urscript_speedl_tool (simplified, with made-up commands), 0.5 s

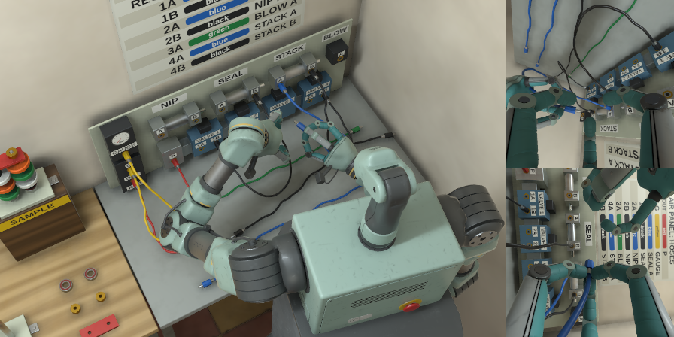R 128 1500 1006, -76 -10 64, 39 -86 33, 5, tips 0 -13 133, 9 6 133, -7 4 133. L 45 1490 967, 29 82 50, -94 34 -1, 42, tips 0 29 133, 25 -15 133, -25 -14 133. Base. Camera 1761, -1 86 51, 100 1 0

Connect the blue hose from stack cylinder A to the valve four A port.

right: speedl(in_tool([-0.173, 0.108, -0.054, -0.25, -0.25, 0.52]), a=5)
right: rq_move(242)
right: set_thumb([0.000, 0.000, 0.000])
right: set_index([0.000, 0.000, 0.000])
right: set_middle([0.000, 0.000, 0.000])
left: speedl(in_tool([0.013, 0.019, 0.029, 0.06, -0.27, -0.68]), a=5)
left: rq_move(180)
left: set_thumb([0.000, 0.000, 0.000])
left: set_index([0.000, 0.000, 0.000])
left: set_middle([0.000, 0.000, 0.000])
set_base([0.000, 0.000, 0.000])
